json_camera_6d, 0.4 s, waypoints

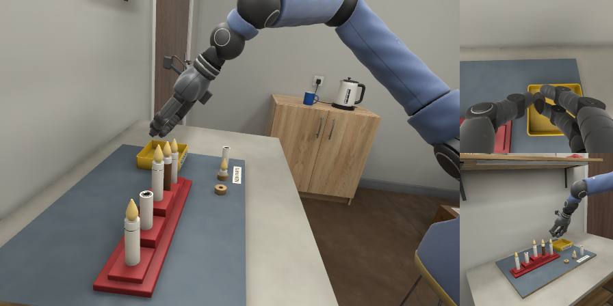R -177 -63 678, -65 69 32, 11 -33 94, 6, tips 0 -15 176, 15 15 178, -15 12 178. Camera 1198, 12 -92 -38
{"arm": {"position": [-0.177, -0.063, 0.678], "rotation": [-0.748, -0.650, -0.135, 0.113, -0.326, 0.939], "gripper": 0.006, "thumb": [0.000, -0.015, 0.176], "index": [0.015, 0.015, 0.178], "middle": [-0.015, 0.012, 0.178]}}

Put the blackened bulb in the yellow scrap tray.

{"arm": {"position": [-0.189, -0.052, 0.727], "rotation": [-0.695, -0.682, -0.228, 0.059, -0.370, 0.927], "gripper": 0.000, "thumb": [0.000, -0.004, 0.172], "index": [0.015, 0.005, 0.174], "middle": [-0.015, 0.004, 0.175]}}
